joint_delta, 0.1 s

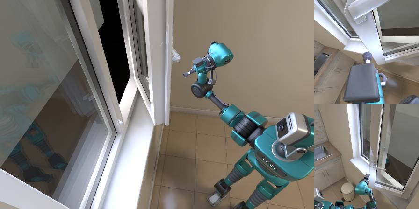R joints 159 79 -50 93 -108 108 -159, 272 -440 1431, 93 -23 -27, -28 -95 -16, 40. Torso joints 436. Camera 706 -7 1964, -36 -54 -77, -81 58 -3

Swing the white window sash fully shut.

R493505498490464471485500
